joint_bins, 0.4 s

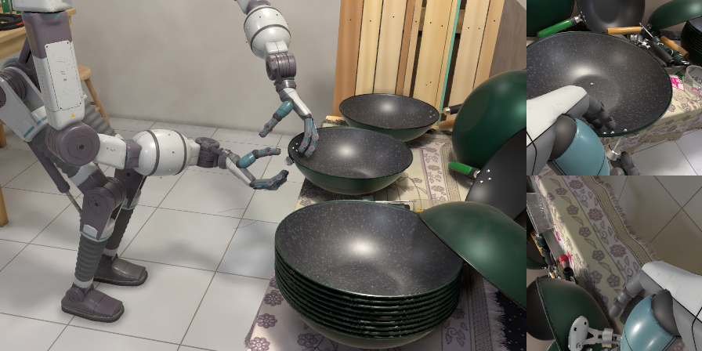R joints 31 5 -52 79 -85 -59 -109, 621 59 579, 90 17 39, 42 -49 -76, 48, tips 21 23 153, 29 92 155, 6 91 154. L joints 91 53 -99 104 58 -23 74, 634 86 644, -27 -60 -75, -96 12 25, 118, tips 20 14 152, 30 -115 154, 6 -135 154. Torso joints 395. Base. Camera 923 -1478 1347, -20 87 -46, 97 23 2

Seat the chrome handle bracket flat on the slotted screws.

131 124 129 121 125 123 115 95 128 130 128 128 128 128 128 128 128 128 128 128 128 128 128 128 253 128 128 128 128 128 128 128 128 128 128 128 128 128
